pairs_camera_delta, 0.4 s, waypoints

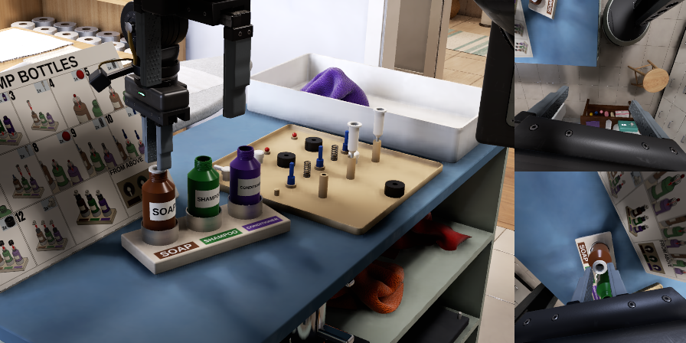R -151 -21 1251, -3 91 40, -61 -34 72, 26. L -64 -80 785, -3 91 40, 71 30 -64, 110. Base. Camera 650, 3 -91 -40

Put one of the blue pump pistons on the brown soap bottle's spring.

R: position x=+45 y=-38 z=+38 rotation rx=+0.1 ry=+0.5 rz=+0.3 | L: position x=+0 y=+0 z=+0 | base forward=+0 left=+0 turn_left=+0.0
